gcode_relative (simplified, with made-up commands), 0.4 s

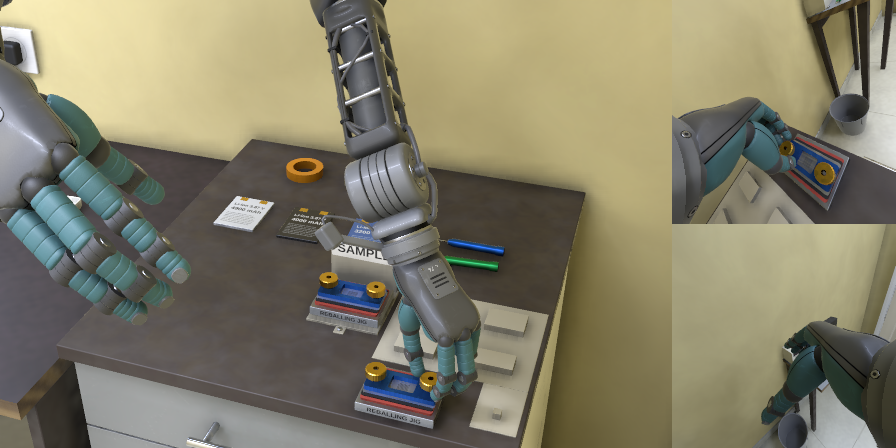R 571 -60 1243, 46 52 -72, 81 -58 10, 96, tips 15 -12 123, 21 106 124, 4 106 125, -13 107 122. L 534 319 848, -1 0 -100, -97 23 1, 27, tips 15 -26 125, 24 -68 126, 6 -67 125, -10 -40 66. Base. Camera 966 -362 1547, -54 65 -53, 77 64 -1

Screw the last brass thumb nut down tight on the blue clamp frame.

T2 G91 G1 X0.9 Y-0.2 Z0.7 A0.2 B-0.3 C38.8 S26.5
